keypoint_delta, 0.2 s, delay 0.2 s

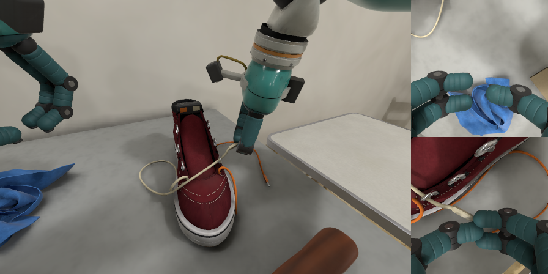R 66 175 272, -13 97 19, 27 -15 95, 0, tips 0 -5 129, 12 3 130, -12 3 130. L -195 99 175, -3 100 8, -30 7 -95, 12, tips 0 15 130, 12 -14 130, -12 -14 130. Base. Head -12 30. Camera 1062, 0 50 86, 100 0 0

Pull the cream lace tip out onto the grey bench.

R515487515510503493509503494t500502498i500499499m500499499 L500500500499500496501500504t500501500i500500500m500500500 B500500500
